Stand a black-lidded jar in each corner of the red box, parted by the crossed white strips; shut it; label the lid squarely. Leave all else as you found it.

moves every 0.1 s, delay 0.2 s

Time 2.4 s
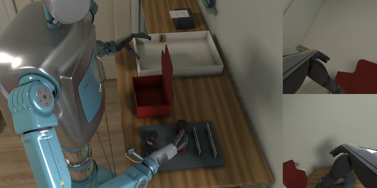C548 R528758430511528595595469498096t515488623i521606624m504606625e452723343 L504764568590521461456542420096t515512623i521394624m504394625e400720555

hold
R503498499498501501500t500506501i500494501m500494500
R507494497496502502500t500511501i500489501m500488500
R514488493491504503500t500511501i500488501m500488500
R522481489485506505500t500512500i500489500m500488500
R530474485479507507500t500512500i500489500m500488500
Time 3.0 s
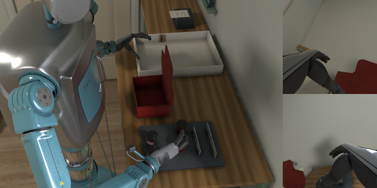C548 R531755429513534593596471497082t515498624i521595626m504596625e452722342 L504764568590521461456542420096t515512623i521394624m504394625e400720555

R536469482476509508500t500512500i500489500m500488500
R540467481474510509500t500512500i500489500m500488500
R540467482473511509500t500511500i500489500m500488500
R541467482473511509500t500509500i500495500m500495500e545471508
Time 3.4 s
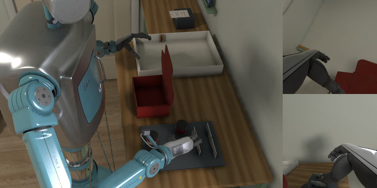C548 R545745422518563575598480494053t515512625i521581626m504581625e458716340 L504764568590521461456542420096t515512623i521394624m504394625e400720555

R540469482473511510500t500502500i500495500m500496500
R538471483475510509500t500503500m500498500
R533474485477509508500i500496499
R526480488482507506500t501509498i500493498m500496499
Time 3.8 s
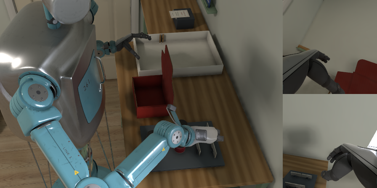C548 R562733414517588544598489485039t515519625i521573626m504573625e477703346 L504764568590521461456542420096t515512623i521394624m504394625e400720555

R517487492488505504500t500501500i500501500m500499500
R509493496493503502500i500503501
R504497498497501501500
Ri500501500m500501500
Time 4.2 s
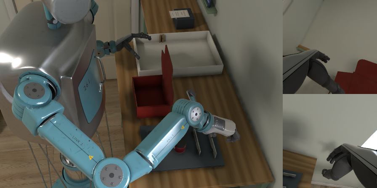C548 R570727410514596525597491479034t515523624i521572625m504571625e486696353 L504764568590521461456542420096t515512623i521394624m504394625e400720555

R500501500
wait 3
B498499504
B492497514
B484493529
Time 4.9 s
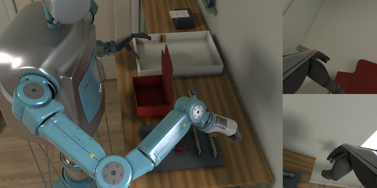C548 R570727410514596525598492480036t515522624i521572625m504572625e487696353 L504764568590521461456542420096t515512623i521394624m504394625e399720555

B476489543
B470486554
B466483563
B463481570
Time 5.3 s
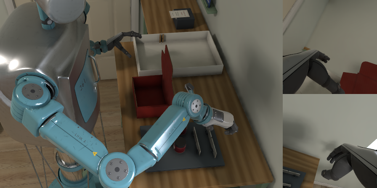C548 R566727422511596526599492489036t515522624i521572625m504572625e489696358 L484764572593521470464541416096t515512623i521394624m504394625e378720548

B461480573
B460481573
B462482569
R500500500 B466483563
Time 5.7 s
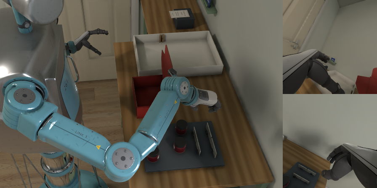C548 R554727445505596528599492511036t515522624i521572625m504572625e491696367 L442764575597521490482542411096t515512623i521394624m504394625e342720528

B471485555
B477489544
B483493531
B491496516
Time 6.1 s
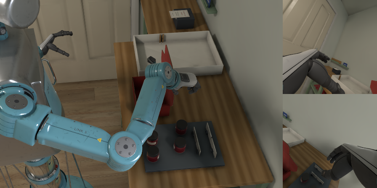C548 R539726462500596528596491528036t515522624i521572625m504572625e492696374 L405764570597521508499542409096t515512623i521394624m504394625e318720508

hold
hold
hold
hold
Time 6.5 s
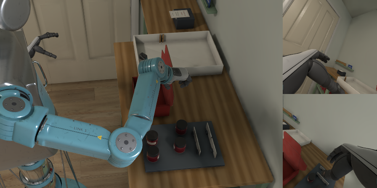C548 R535727466499596528594491532036t515522624i521572625m504572625e492696375 L397764568597521513503542409096t515512623i521394624m504394625e314720504

hold
hold
hold
hold
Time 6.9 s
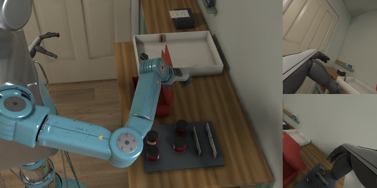C548 R535727466499596528594491532036t515522624i521572625m504572625e492696375 L397764568597521513503542409096t515512623i521394624m504394625e314720504

R500502500e499506501 L500502500
R500507500e499515502 L500507500e501507499
R500513500e499523503 L500512500e501512499
R500518500e499527503 L500517500e501516499
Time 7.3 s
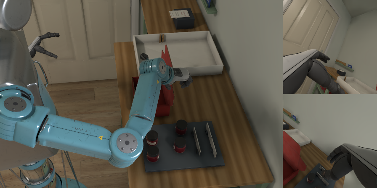C548 R535727466499596528594491532036t515522624i521572625m504572625e492699375 L397765568597521513503542409096t515512623i521394624m504394625e314721504

R501521500e499530503 L500520500e502519500
R500525500e499533503 L500525500e503522501
R500528500e499534503 L500527500e504523501
R500526501e500531503 L500525500e503521501
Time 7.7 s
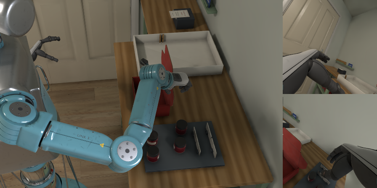C548 R535737466499596528594492532036t515522624i521572625m504572625e491711376 L397774568597521513503541409096t515512623i521394624m504394625e315729504

R500521500500500500500e501528503 L500522500e502520500
R500521500e502528502 L500521500e502519500
R500522500e502528502 L500522500e502520500
R500523500e502529502 L500522500e502520500
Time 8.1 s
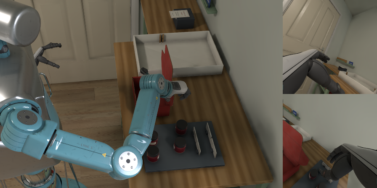C548 R535745466499596528594492532036t515522624i521572625m504572625e491723377 L397783568597521513503542409096t515512623i521394624m504394625e317738504

R500523500e502529502 L500523500e503520500
R501522500e502528502 L500522500e502519500
R501522500e502528502 L500522500e503519500
R500522500e502527502 L500521500e503519500
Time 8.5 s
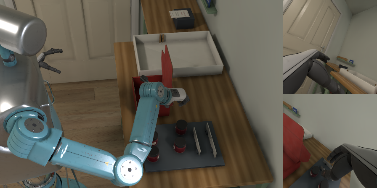C548 R535755466499596528594492532036t515522624i521572625m504572625e492735378 L397792568597521513503542409096t515512623i521394624m504394625e318746504

R500521500e503526502 L500520500500500501500e503518500
R500521500e503527502 L500521500e503518501
R500522500e503528502 L500523500e504519501
R500522500e503528503 L500521500e504519501
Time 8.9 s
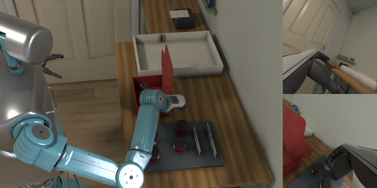C548 R535764466499596528594492532036t515522624i521572625m504572625e493747378 L397801568597521512503542409096t515512623i521394624m504394625e319754505

R500521500e503527503 L500521500e504519501
R499521500e503527503 L500521500e504518501
R500522500e503528503 L500522500e505519501
R500522501e503528503 L500522500e505519501
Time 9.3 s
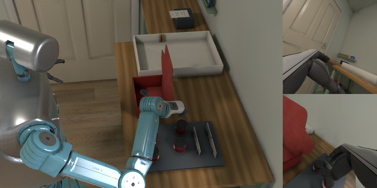C548 R535774466499596528594492532036t515522624i521572625m504572625e494758379 L397811568597522513502542409096t515512623i521394624m504394625e321761505

R500521500e503528503 L500521500e505519501
R500520500e503528504 L500520500e504518501
R500520500e503529504 L500520500e505519501
R500519500e503529505 L500519500e504518501
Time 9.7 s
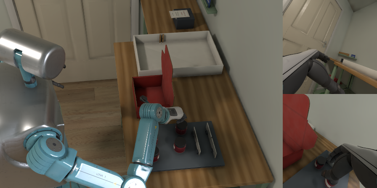C548 R535782466499596528594492532036t515522624i521572625m504572625e495770380 L397819568597522513503542409096t515512623i521394624m504394625e322769505

R500515500e504527506 L500516500500500499500e503516500
R499510500e503522506 L500511500e502512500
R499504500e501514505 L500506500
Re499506503
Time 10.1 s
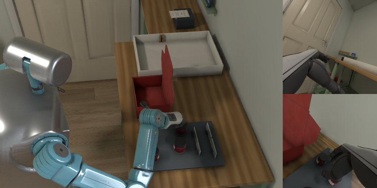C548 R535789466499596528594492532036t515522624i521572625m504572625e497781382 L397826568597521513503542409096t515512623i521394624m504394625e324775505

hold
hold
hold
hold
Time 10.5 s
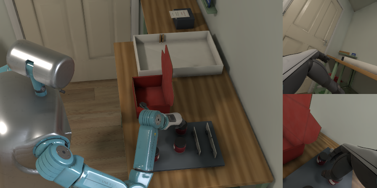C548 R535789466499596528594491532036t515522624i521572625m504572625e496782383 L397827568597521513503542409096t515512623i521394624m504394625e324776505

R505502501497501499500
R511503502493503498500
R521504504487505497500
R530505506481507496500
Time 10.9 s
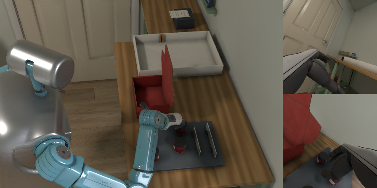C548 R536790466500597525594492532036t515522624i521572625m504572625e497781385 L397827568597521513503542409096t515512623i521394624m504394625e324776505

R539507508475508495500
R543508509472509494500
R541508508473509494500
R536507506477508494500
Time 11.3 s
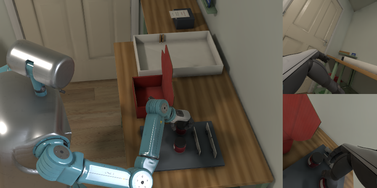C548 R550792468507600496597494524036t515522624i521572625m504572625e502771401 L397827568597521513503542409096t515512623i521394624m504394625e324776505

R526506504483506496500
R517504503489504497500
R508502501495502498500
hold
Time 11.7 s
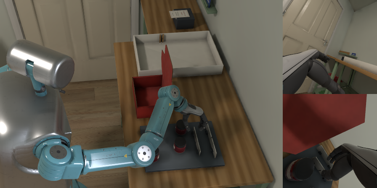C548 R563795469511594466599494516036t515522624i521572625m504572625e501761417 L397827568597521513503541409096t515512623i521394624m504394625e324776505

hold
hold
hold
R500503500501499499500t500505500i500495500m500495500
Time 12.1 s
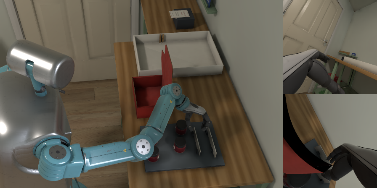C548 R564795469512592464599493515036t515522624i521572625m504572625e501761418 L397827568597521513503541409096t515512623i521394624m504394625e324776505

R500507500502499498500
R500514499503499497500t500505500i500495500m500495500
R500518499504499497500t500505500i500495500m500495500
R500521498504499497500t500504500i500495500m500495500
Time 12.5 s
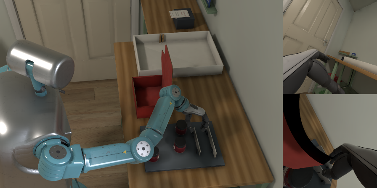C548 R564798469515593466598490516026t515527624i521568625m504567625e501764416 L397827568597521513503541409096t515512623i521394624m504394625e324776505

R500520499503499497500t500504500i500495500m500495500
R500516500t500504500i500495500m500495500
R500510500t500505500i500495500m500495500
Rt500505500i500495500m500495500
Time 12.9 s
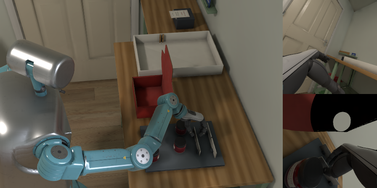C548 R564805469519594470598486516015t516531625i521561625m504561625e500769413 L397827568597521512503541409096t515512623i521394624m504394625e324776505

Rt500505500i500495500m500495500
Rt500505500i500495500m500495500
Rt499505500i500494500m500495500
Ri500495500m500495500
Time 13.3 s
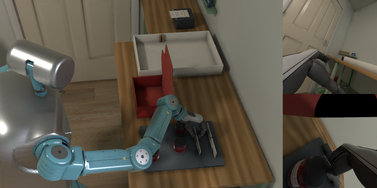C548 R564806469519594470598486517003t516537625i521555626m504555626e500769413 L397827568597521512503541409096t515512623i521394624m504394625e324776505

Rt500505498i500497499m500499499
R500500500t501510496i499495497m500498498
R500498500t502514494i499493496m500497497
R500490500
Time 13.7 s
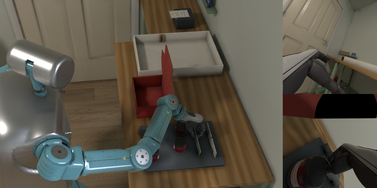C548 R564806469519594470598486516000t515539625i521553626m504553625e500769413 L397827568597521513503541409096t515512623i521394624m504394625e324776505

R500482500t501513496i500492497m500495498e505490498
R501474500500499500500
R501469499500496500500
R502470499500490501500
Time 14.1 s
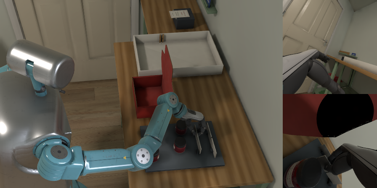C548 R565798469519594471597486518000t515540624i522553625m504553625e501766412 L397827568597521513503541409096t515512623i521394624m504394625e324776505

R503476498499485501500
R505485497499478501500
R506492496499472501500
R507497495499469501500
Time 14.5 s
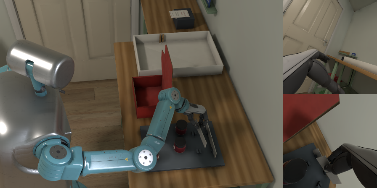C548 R566790468524594474592487537000t515540624i522553625m503553625e504763406 L397827568597521512503541409096t515512623i521394624m504394625e324776505

R507498495499469501500
R507498495499469501500e504495472
R508499495499468501500
R509502495499468501500
